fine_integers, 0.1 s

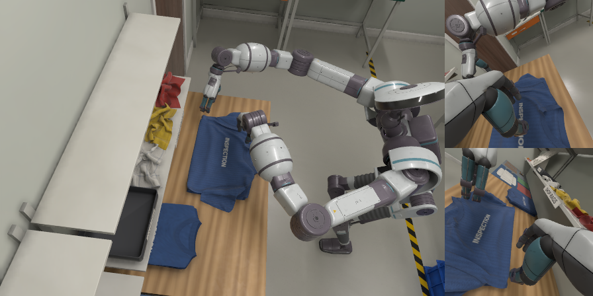R 948 -170 945, 8 -1 -100, 29 96 1, 56, tips 21 20 153, 30 96 154, 6 96 154. L 754 -3 957, 0 3 -100, -36 93 3, 56, tips 21 -20 153, 30 -96 155, 6 -96 155. Base. Camera 816 991 2194, 2 -59 -81, -99 -13 7
94829,-16956,94504,4504,30318,-36,5558,2108,2005,15317,2975,9600,15440,592,9606,15445,75396,-317,95651,-5672,30867,482,5578,2118,-1989,15315,2991,-9613,15456,587,-9599,15466,0,0,0

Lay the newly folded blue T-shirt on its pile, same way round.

94726,-16354,94705,2503,30507,-76,5591,2145,1984,15318,2998,9570,15448,584,9591,15469,72791,-3416,95750,-3509,31239,320,5582,2128,-1960,15316,2986,-9596,15457,591,-9535,15462,2,-14,-1
